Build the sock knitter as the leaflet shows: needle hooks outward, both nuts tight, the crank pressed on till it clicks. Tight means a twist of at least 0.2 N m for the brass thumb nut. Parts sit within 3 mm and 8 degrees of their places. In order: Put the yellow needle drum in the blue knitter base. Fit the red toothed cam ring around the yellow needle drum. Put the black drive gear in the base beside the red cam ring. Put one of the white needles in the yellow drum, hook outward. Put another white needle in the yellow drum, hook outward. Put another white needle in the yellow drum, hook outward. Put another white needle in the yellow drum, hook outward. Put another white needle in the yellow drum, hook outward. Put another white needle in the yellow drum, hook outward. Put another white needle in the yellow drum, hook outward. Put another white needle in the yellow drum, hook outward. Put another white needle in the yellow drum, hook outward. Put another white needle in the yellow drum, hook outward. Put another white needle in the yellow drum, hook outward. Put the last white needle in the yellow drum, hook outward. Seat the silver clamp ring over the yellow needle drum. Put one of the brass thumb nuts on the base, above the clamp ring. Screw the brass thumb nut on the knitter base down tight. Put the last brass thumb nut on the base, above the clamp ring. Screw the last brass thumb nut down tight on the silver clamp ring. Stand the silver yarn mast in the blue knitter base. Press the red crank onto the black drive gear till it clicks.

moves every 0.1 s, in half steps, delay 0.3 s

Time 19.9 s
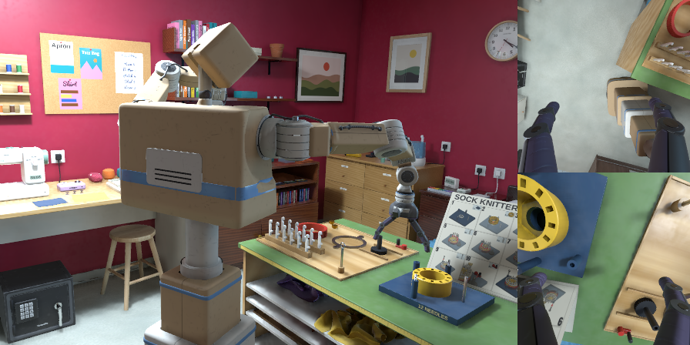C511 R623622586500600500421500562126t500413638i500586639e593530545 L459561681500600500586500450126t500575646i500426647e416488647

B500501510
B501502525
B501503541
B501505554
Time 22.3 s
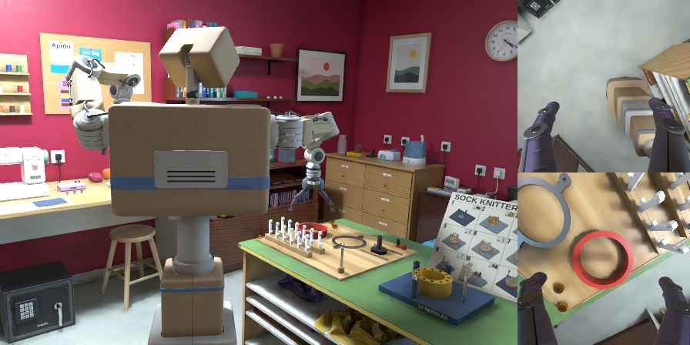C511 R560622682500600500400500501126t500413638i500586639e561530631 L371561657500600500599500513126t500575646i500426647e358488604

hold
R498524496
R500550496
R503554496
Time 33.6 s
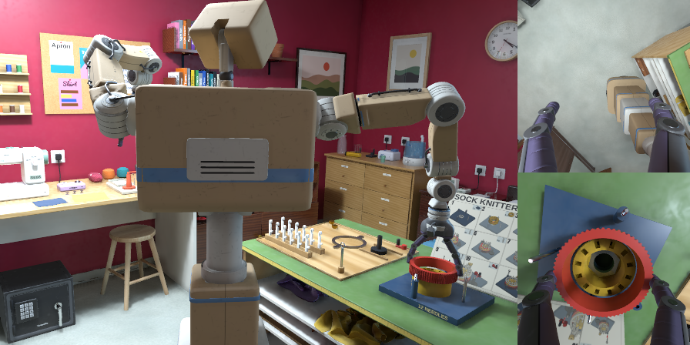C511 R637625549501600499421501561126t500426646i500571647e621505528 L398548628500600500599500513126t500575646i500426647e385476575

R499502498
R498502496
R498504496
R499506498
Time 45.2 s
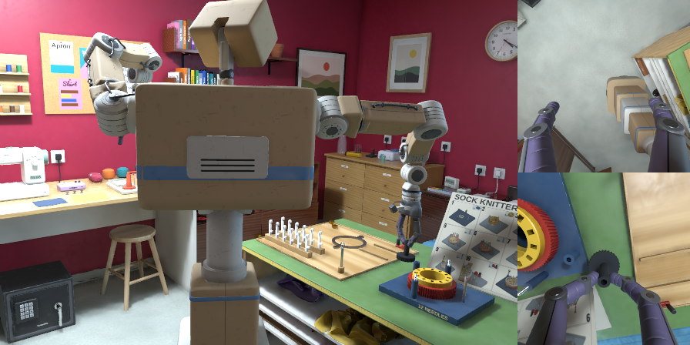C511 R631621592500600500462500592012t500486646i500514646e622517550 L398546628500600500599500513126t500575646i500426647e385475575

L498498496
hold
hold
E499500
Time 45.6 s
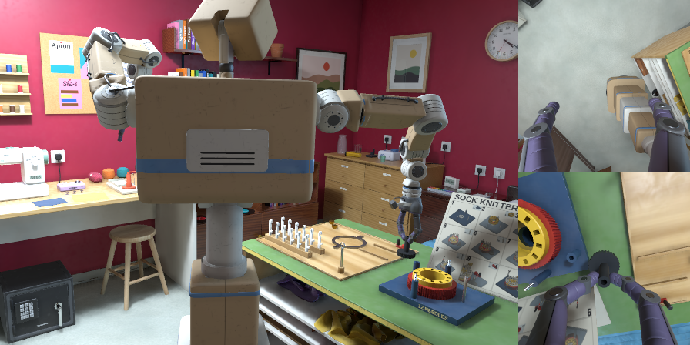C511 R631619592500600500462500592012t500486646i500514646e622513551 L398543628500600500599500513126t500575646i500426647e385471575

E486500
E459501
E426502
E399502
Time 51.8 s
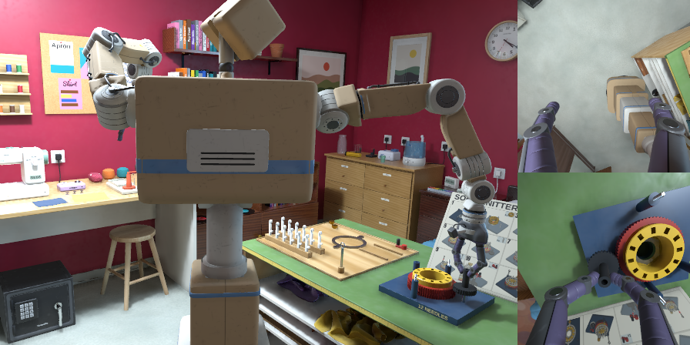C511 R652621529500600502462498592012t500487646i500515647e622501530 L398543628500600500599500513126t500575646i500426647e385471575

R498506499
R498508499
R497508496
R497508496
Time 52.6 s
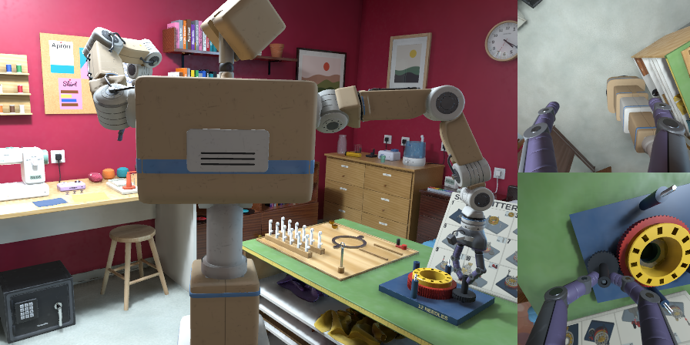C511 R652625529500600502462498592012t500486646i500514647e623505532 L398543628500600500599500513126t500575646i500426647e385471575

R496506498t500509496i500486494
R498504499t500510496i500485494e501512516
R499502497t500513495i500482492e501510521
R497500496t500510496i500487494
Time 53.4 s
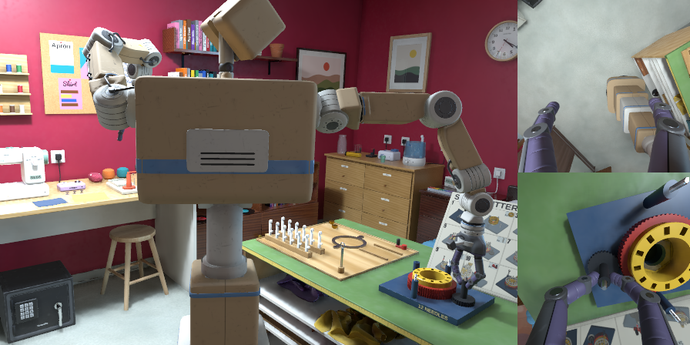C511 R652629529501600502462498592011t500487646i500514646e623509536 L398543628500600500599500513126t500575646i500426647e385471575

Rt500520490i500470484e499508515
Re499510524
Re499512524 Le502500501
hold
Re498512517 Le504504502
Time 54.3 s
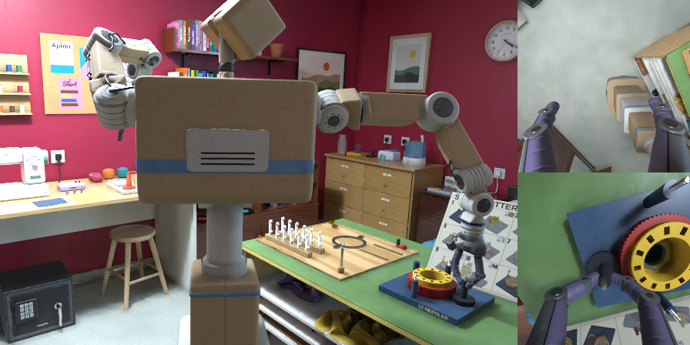C511 R652629529501600502462498592010t500487645i500514646e623511542 L398543628500600500599500513126t500575646i500426647e385471575

hold
Re500508509
hold
hold
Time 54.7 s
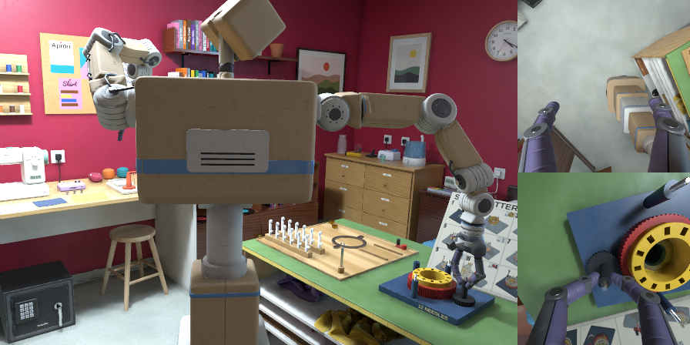C511 R652629529501600502462498592010t500487645i500514646e623512544 L398543628500600500599500513126t500575646i500426647e385471575

Re498508504
Re499510506
Re498508504
Re500508504
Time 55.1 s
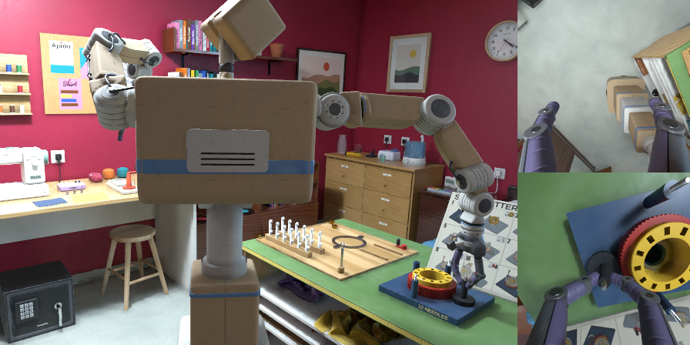C511 R652629529501600502462498592010t500487645i500514646e623513545 L398543628500600500599500513126t500575646i500426647e385471575

Re497512510
hold
hold
hold
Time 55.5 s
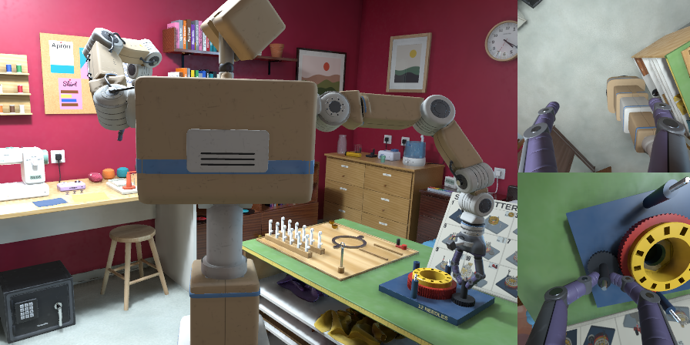C511 R652629529501600503462498592010t500487645i500514646e623514546 L398543628500600500599500513126t500575646i500426647e385471575

R499496497
hold
hold
hold
hold
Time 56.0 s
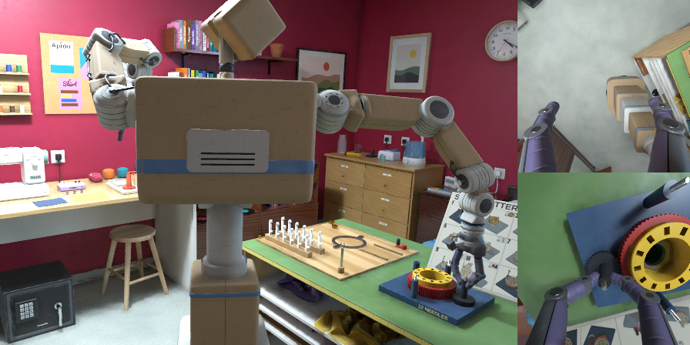C511 R652629529500600502462498592010t500487645i500514646e623514547 L398543628500600500599500513126t500575646i500426647e385471575

Rt500510496i500484493
Rt500499500i500499500
Rt500498500i500502500
Rt500496500i500504500
Rt500491500i500508500
Rt500490500i500509500
Rt500493500i500506500
hold
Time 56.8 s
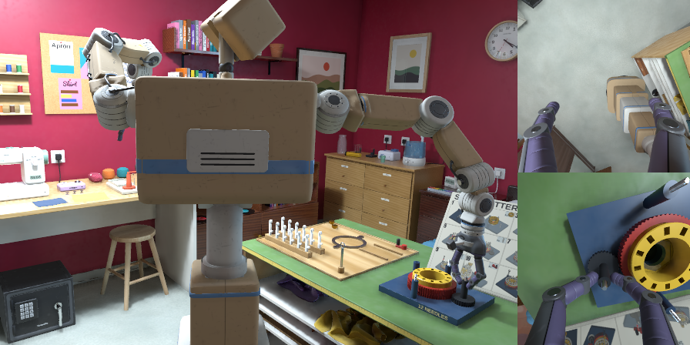C511 R652629529500600502462498592020t500482646i500518646e623514547 L398543628500600500599500513126t500575646i500426647e385471575

hold
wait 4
Re502496492 Le504500502
hold
hold
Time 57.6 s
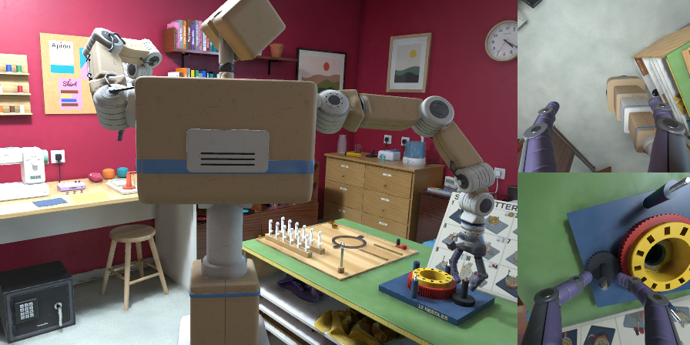C511 R652629529500600502462498592032t500475646i500524646e623514547 L398543628500600500599500513126t500575646i500426647e385471575

Re502498492 Le505500503
hold
R497498501502500501500
Re502496492
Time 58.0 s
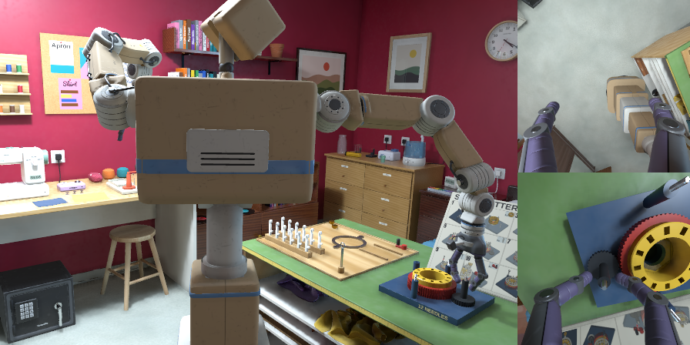C511 R652629529501600502462498592032t500475646i500524646e623513545 L398543628500600500599500513126t500575646i500426647e385471575

hold
Re503494488
R497478496
R496454500
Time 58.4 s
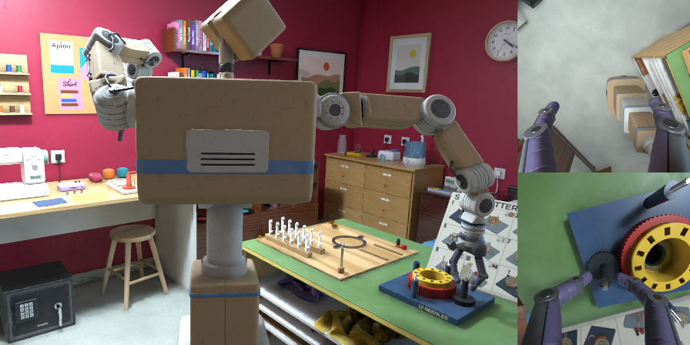C511 R652629529500600503462497592032t500475646i500524646e623512544 L398543628500600500599500512126t500575646i500426647e385471575

R488436507
R469428523500498500500
R445446545500496500500
R422478565499494502500
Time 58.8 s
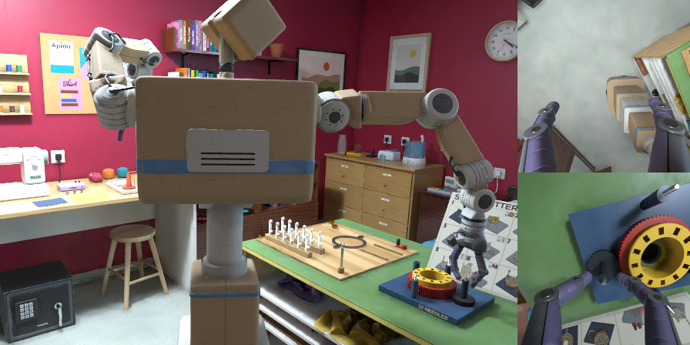C511 R651622529500600503462498592032t500475646i500524646e622502541 L398543628500600500599500513126t500575646i500426647e385471575

R411496575499494502500
R410500577499494502500
R406498579499492502500
R407498578500492500500
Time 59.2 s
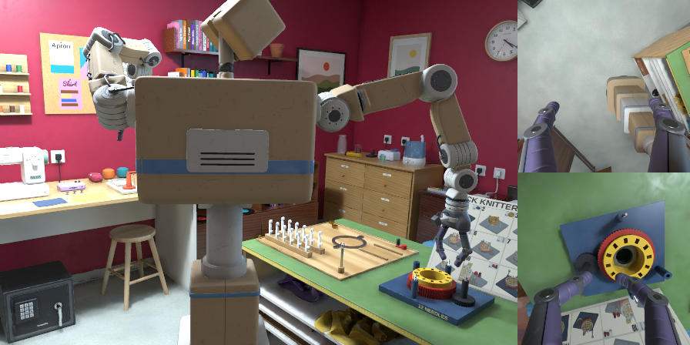C511 R638614541501600503459498591033t500475646i500524646e619489542 L397543628500600500599500513126t500575646i500426647e385471575

R408500576500494500500
R408500576499494502500
R408500576499494502500
R406500577500494500500
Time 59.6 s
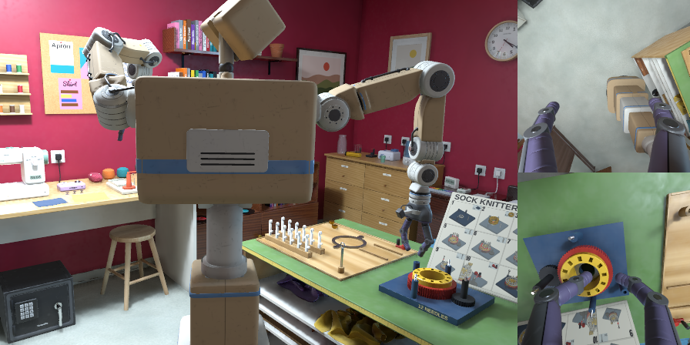C511 R618615558501600502454498589033t500475646i500524646e619490545 L398543628500600500599500513126t500575646i500426647e385471575

R407500578498494499500
R410498577498494499500
R408498576500494500500
R412500573498494499500e464646565
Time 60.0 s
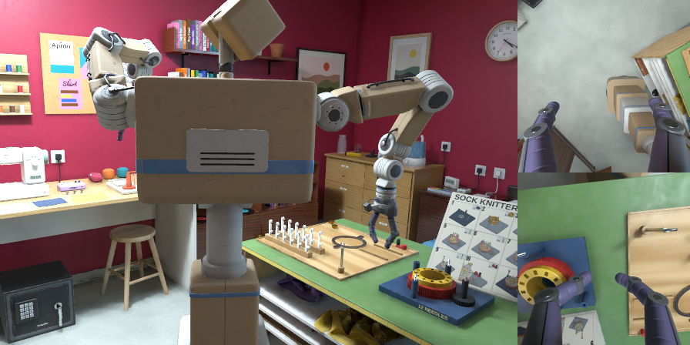C511 R598615575500600501450499587033t500475646i500524646e622504550 L398543628500600500599500513126t500575646i500426647e385471575

R420500566498494499500e453598584
R431498556499494497500e455540589
R439498548499494497500e460510583
R436498551500494500500e450500585
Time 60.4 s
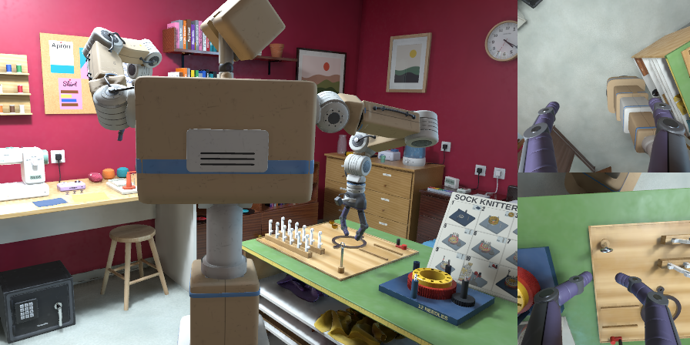C511 R578615592499600501446499584033t500475646i500524646e616531563 L398543628500600500599500513126t500575646i500426647e385471575

R422498565500494500500e434500595
R419502567500494500500e424494594
R421506562500494500500e423488583
R443514546e439488557
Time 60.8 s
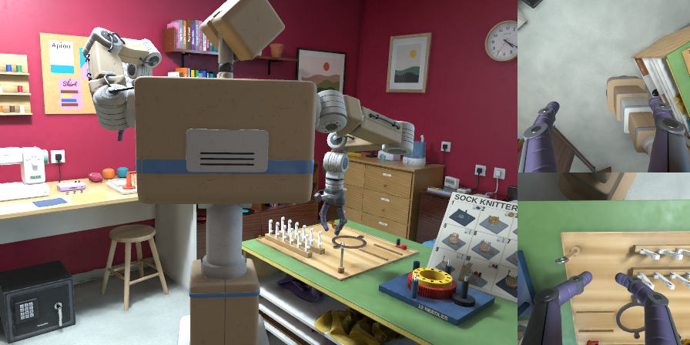C511 R564616605500600500442500582033t500475646i500524646e605532582 L398543628500600500599500513126t500575646i500426647e385471575

R467526526e459494536
R488524507e480502515
hold
hold
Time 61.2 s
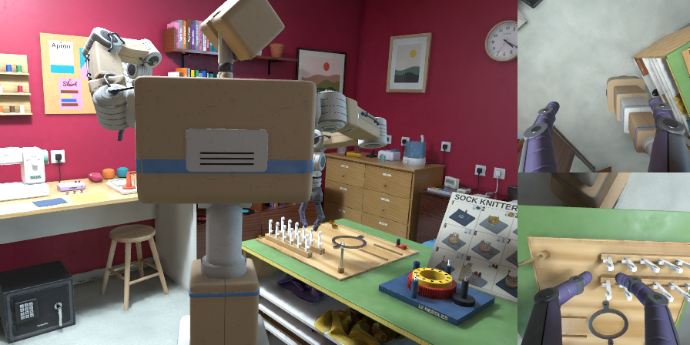C511 R550619617500600499440501580033t500475646i500524646e592530595 L397543628500600500599500513126t500575646i500426647e385471575

hold
hold
R501508498501498498500t500504500i500496500
R504518497501496498500
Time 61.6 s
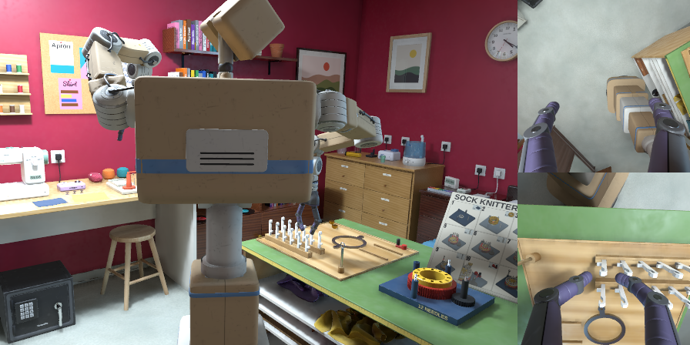C511 R549622618500600500440500580033t500475646i500524646e592530595 L398543628500600500599500513126t500575646i500426647e385471575

R503522499i500496500
R501522498t500504500i500496500
R499512497i500496500
Rt500504500i500496500
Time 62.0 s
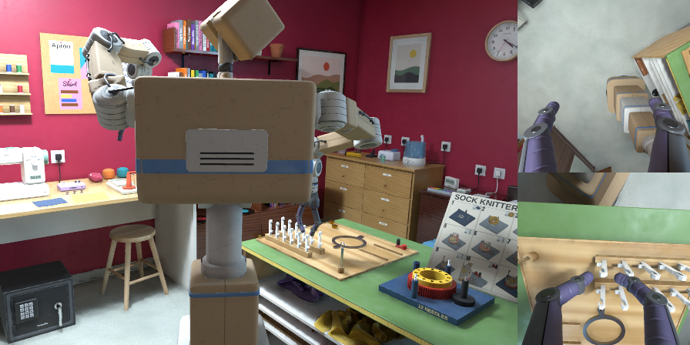C511 R550625618500600500439500579026t500479645i500521646e591532595 L397543628500600500599500513126t500575646i500426647e385471575

Rt500504500i500496500
Ri500496500
Rt500504500i500496500
R499494497t500504500i500496500
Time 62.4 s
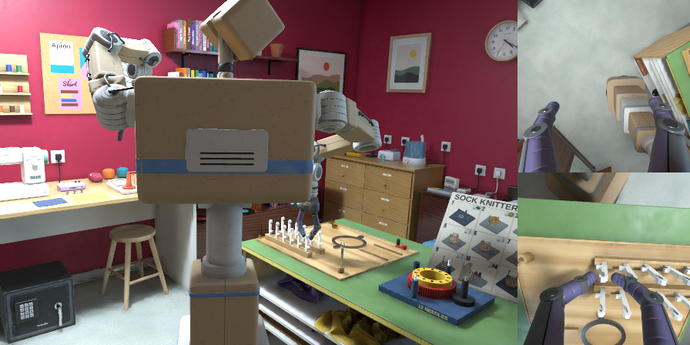C511 R550627618500600500438500579018t500483645i500517646e591533595 L398543628500600500599500513126t500575646i500426647e385471575

R499468497i500496500
R506442492t500501500i500497499e511460505
R534438470t500505498i500490496e540442486
R565450443t500510495i500484492e565448458
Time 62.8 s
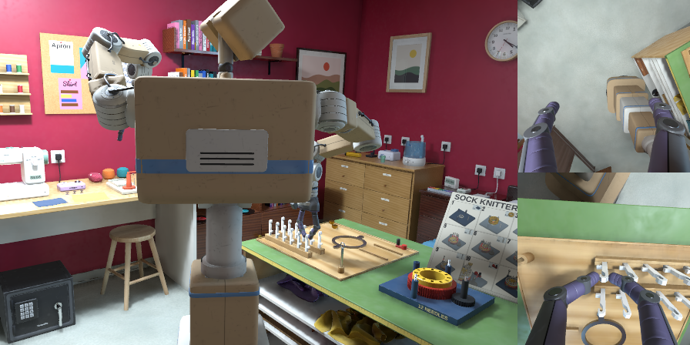C511 R550626618500600500439500579011t500486646i500514647e591532595 L398543628500600500599500513126t500575646i500426647e385471575

R586466426t500512494i500482491e577462433
R598480416t500512494i500482492
R598486416t500512495
R599486414
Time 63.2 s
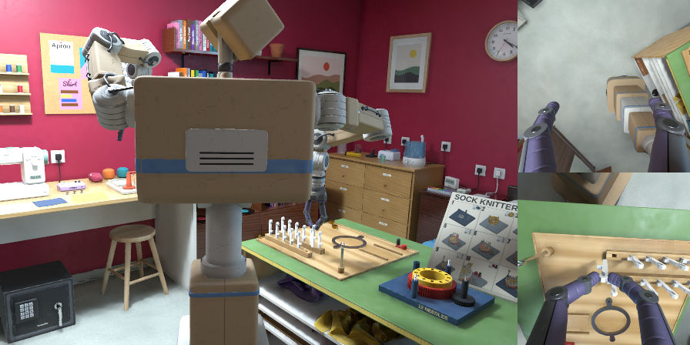C511 R560615610500600501439500579008t500487645i500512646e605521586 L397543628500600500599500512126t500575646i500426647e385471575

R598486416
R598484416
R598484416
R599484414
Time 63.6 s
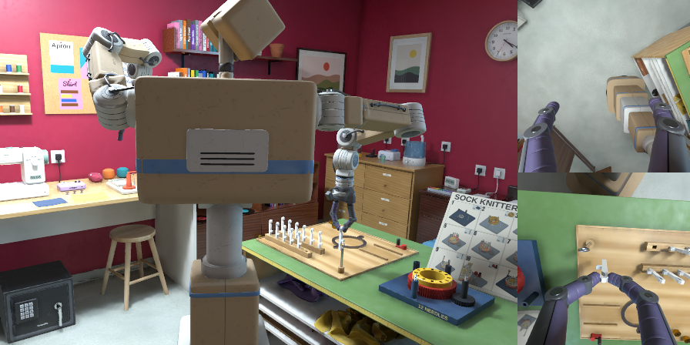C511 R581612592500600501439500579008t500488645i500512646e620516559 L398543628500600500599500513126t500575646i500426647e385471575

R598486416
R598486416
R598484416
R598484416e476478420
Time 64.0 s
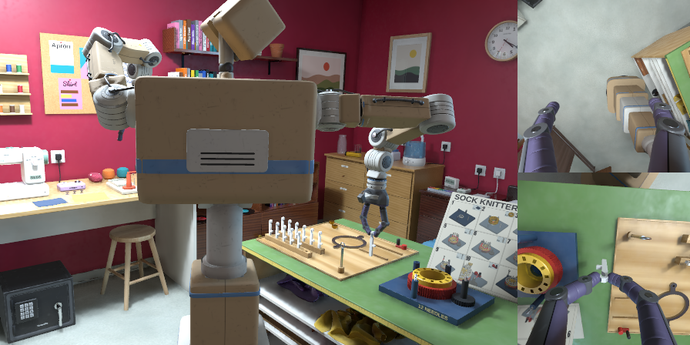C511 R603609574500600500439500579008t500488645i500512646e623509530 L398543628500600500599500513126t500575646i500426647e385471575

R598484416e477484438
R593486418e481482457
R588494423499498497500e488492474
R576506434
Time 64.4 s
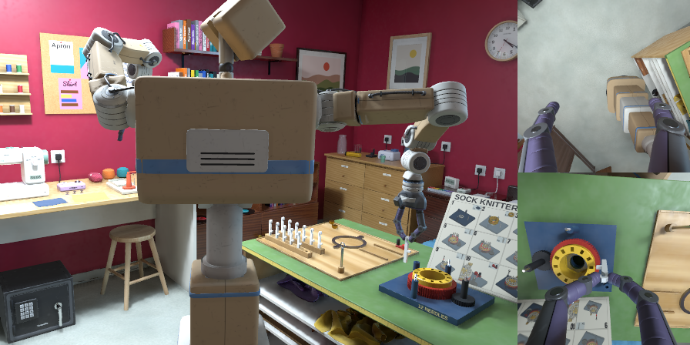C511 R625606556500600500439500579008t500488645i500512646e618504511 L398543628500600500599500513126t500575646i500426647e385471575

R546524460
R518534482
R503522495
R499506497
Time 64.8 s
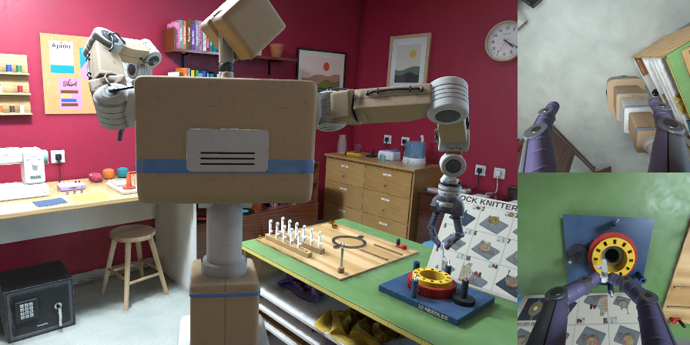C511 R642606542500600500438500579008t500488645i500512646e616502507 L398543628500600500599500513126t500575646i500426647e385471575

hold
hold
hold
hold
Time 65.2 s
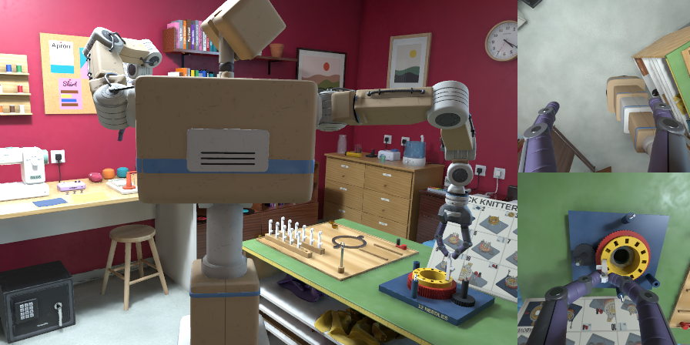C511 R644612540501600500438501578008t500488645i500512646e617505509 L398543628500600500599500513126t500575646i500426647e385471575

R497496501
hold
R496498498
hold
hold
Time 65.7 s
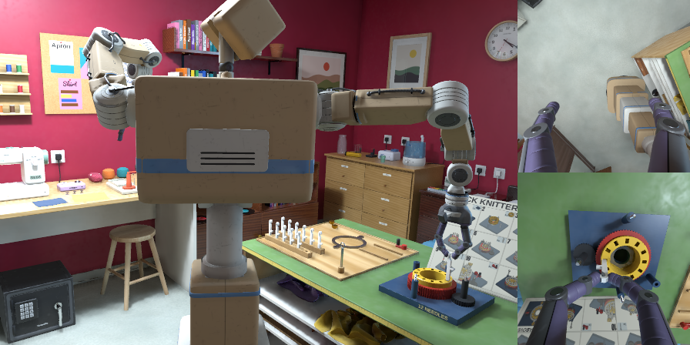C511 R644611540501600500438501578008t500488645i500512646e617505509 L398543628500600500599500513126t500575646i500426647e385471575

hold
R499496497501500503500
R499496497503500504500
R499498497
R499500497502500501500
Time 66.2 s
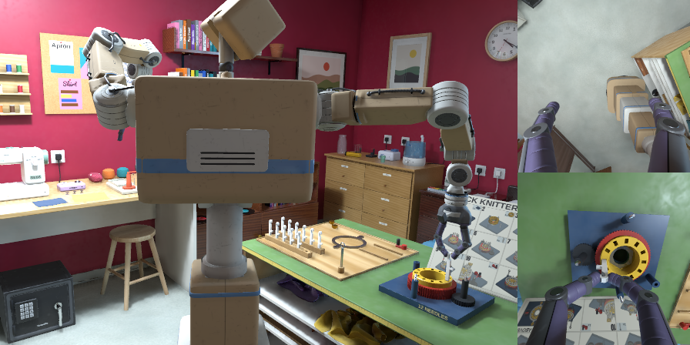C511 R644612540500600500438500578008t500488645i500512646e617505509 L398543628500600500599500513126t500575646i500426647e385471575

R499500497
R496502498
R496504498
R498504499
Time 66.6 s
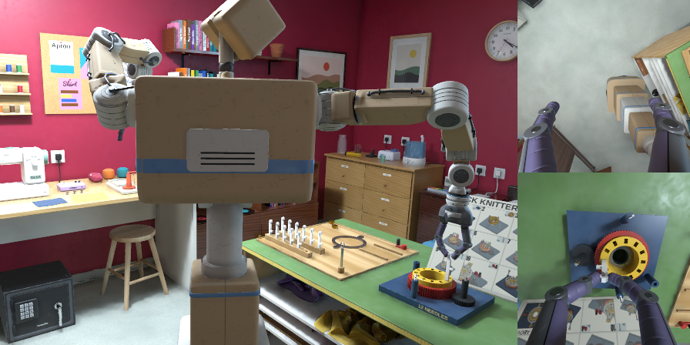C511 R644612540499600501438498578008t500488645i500512646e617505509 L398543628500600500599500513126t500575646i500426647e385471575

R499504497
R499506497
R498506499
R499506497
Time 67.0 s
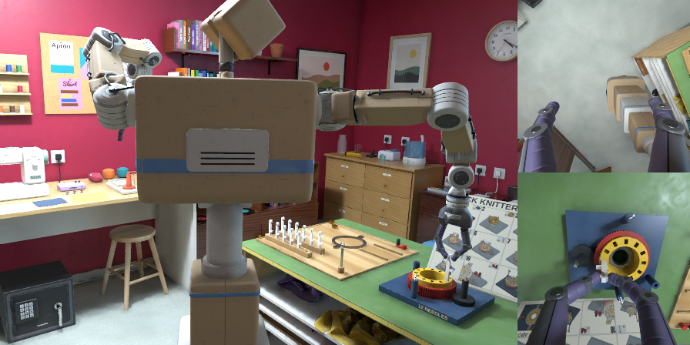C511 R644613540499600501438498578008t500488645i500512646e617506509 L398543628500600500599500513126t500575646i500426647e385471575

R497508496
R496508498
R498508499
R499508497
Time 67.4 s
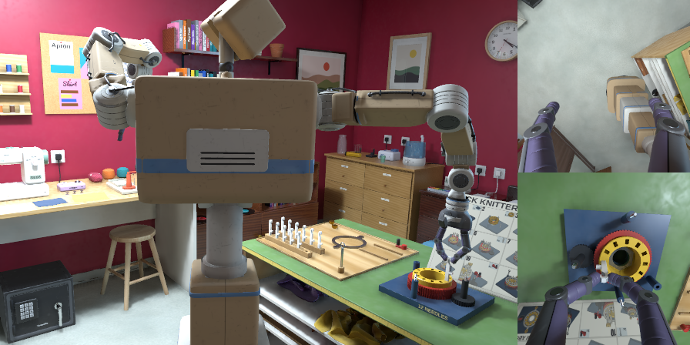C511 R644616540499600501438498578008t500488645i500512646e617508510 L398543628500600500599500513126t500575646i500426647e385471575

R499506497
R499506497
R498508499
R498508499
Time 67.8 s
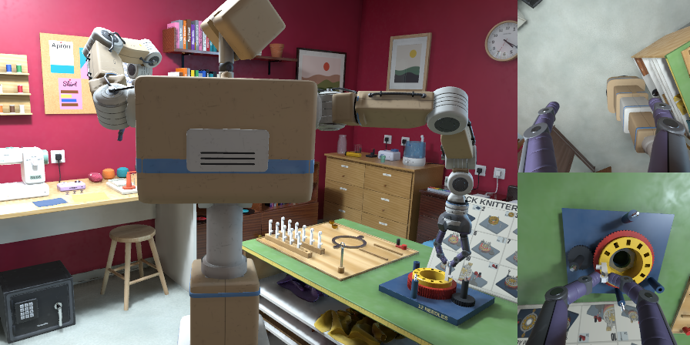C511 R644618540499600501438498578008t500488645i500512646e618509511 L398543628500600500599500513126t500575646i500426647e385471575

R499506497
R499504497
R497502496
hold
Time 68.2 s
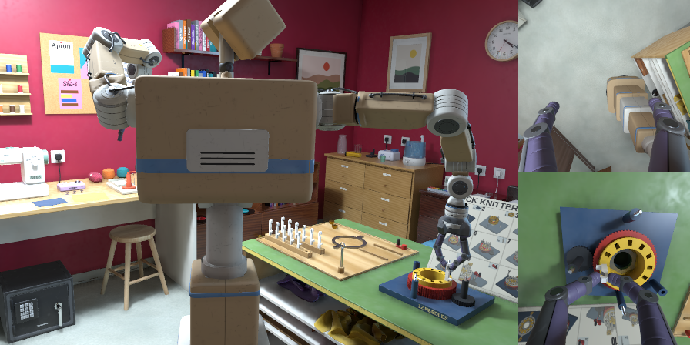C511 R644620540499600501438498578008t500488645i500512646e618510512 L398543628500600500599500513126t500575646i500426647e385471575

R499496497
hold
hold
R498498499
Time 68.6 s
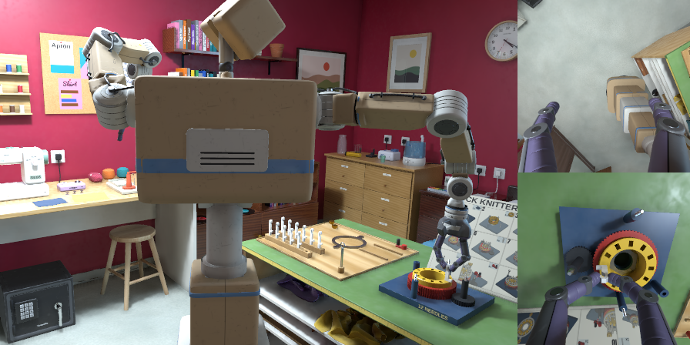C511 R644621540499600501438498578007t500488645i500512646e618510512 L398543628500600500599500513126t500575646i500426647e385471575

hold
hold
Rt500508497i500488496
Rt500502499i500497499
Rt500498500i500501500
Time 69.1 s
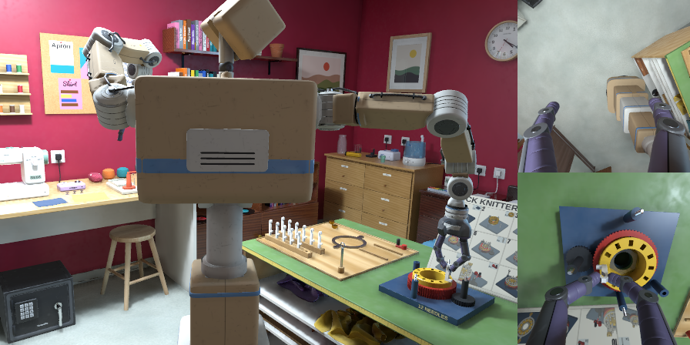C511 R644621540499600501438498578008t500488645i500512646e618510512 L398543628500600500599500513126t500575646i500426647e385471575

R497498496t500496500i500503500
Rt500493500i500507500
Rt500489500i500511500
Rt500492500i500509500
Rt500495501
hold
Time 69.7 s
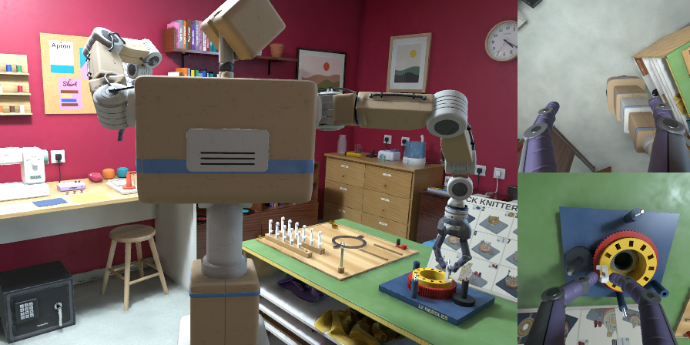C511 R644621540499600501438498578022t500480645i500518646e618510512 L398543628500600500599500513126t500575646i500426647e385471575

hold
R498488499
R498464499
R488444507
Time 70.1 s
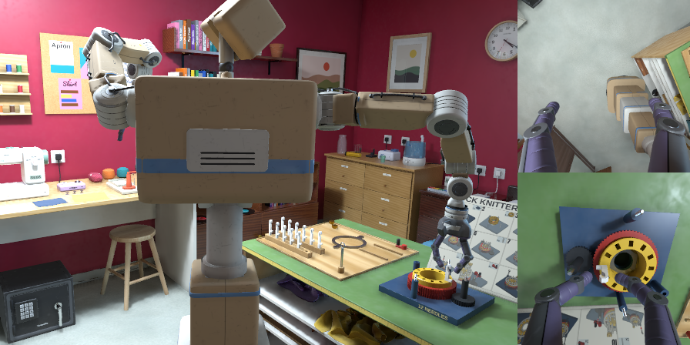C511 R644621540499600501438498578032t500475646i500524646e618510512 L398543628500600500599500513126t500575646i500426647e385471575

R463448535
R438466564
R422486580
R416500588
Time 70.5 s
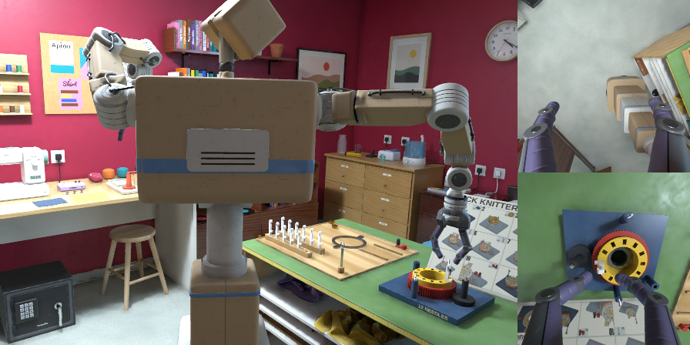C511 R641612544499600501438498578032t500475646i500524646e617505510 L398543628500600500599500513126t500575646i500426647e385471575

R414504592e522524561
R413504589500502500500e520530578
R414506587e518526593
R411506588e512524605
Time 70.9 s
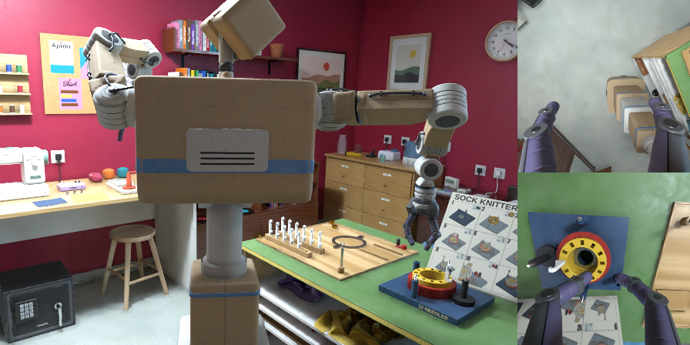C511 R623611563499600501438499578032t500475646i500524646e621508519 L398543628500600500599500513126t500575646i500426647e385471575

R414504587
R416504586
R414504587
R410504590
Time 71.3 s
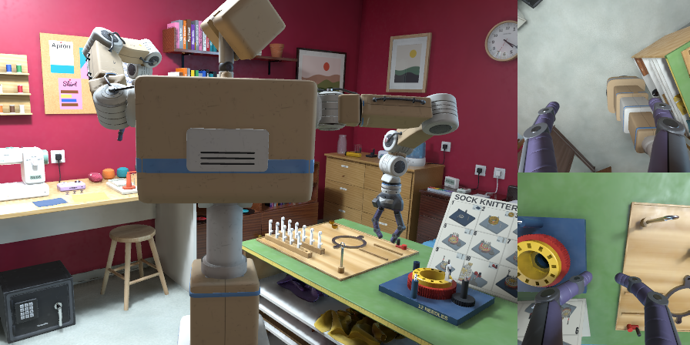C511 R604613583500600501439499579032t500475646i500524646e623513542 L398543628500600500599500513126t500575646i500426647e385471575

R414504587500502500500
R414504587
R414504587500500500500e434512610
R416506586
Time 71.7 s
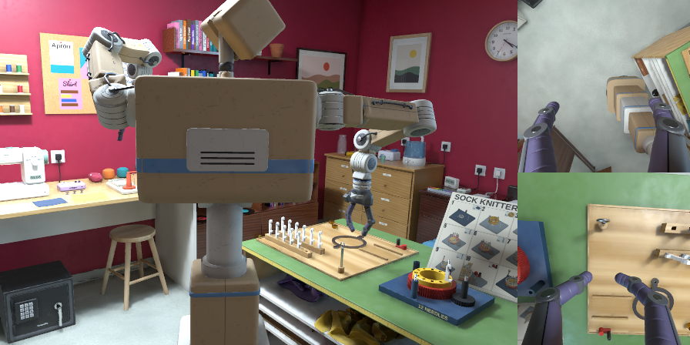C511 R586615603500600500439499579032t500475646i500524646e616517568 L398543628500600500599500513126t500575646i500426647e385471575

R422506580
R437512563
R459522538
R478526518
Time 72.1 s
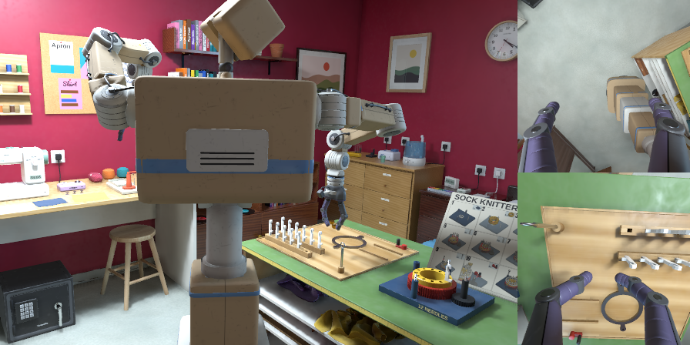C511 R568617622499600500439500579032t500475646i500524646e601520589 L398543628500600500599500513126t500575646i500426647e385471575

R494514504
R499502497
hold
hold
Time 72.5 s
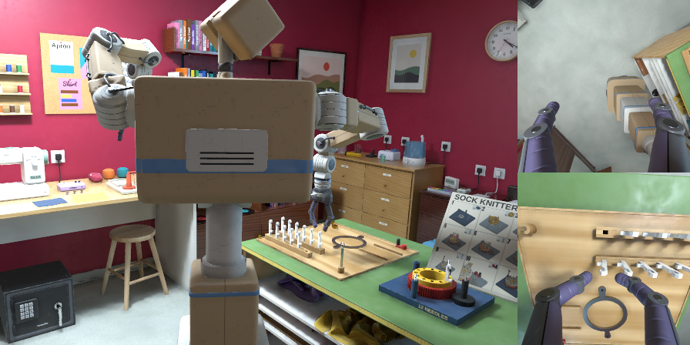C511 R562622628500600500439500579032t500475646i500524646e594524595 L398543628500600500599500512126t500575646i500426647e385471575

hold
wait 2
R502496496
hold
R499496497
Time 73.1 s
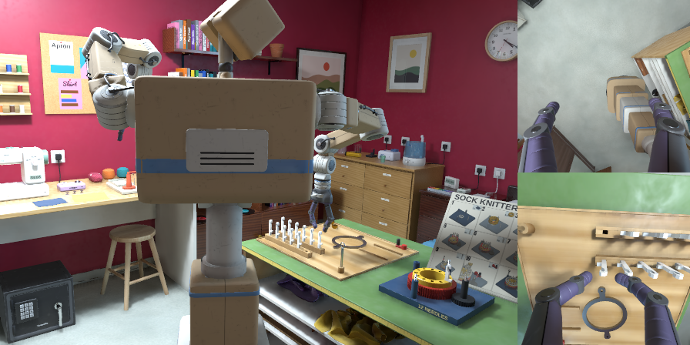C511 R562622628500600500439499579032t500475646i500524646e595524595 L398543628500600500599500513126t500575646i500426647e385471575

hold
Rt500503500i500499501
R498502499t500506500i500496501
R498512499498500499500
R498520499t500506500i500494500
R499522497t500506500i500494500
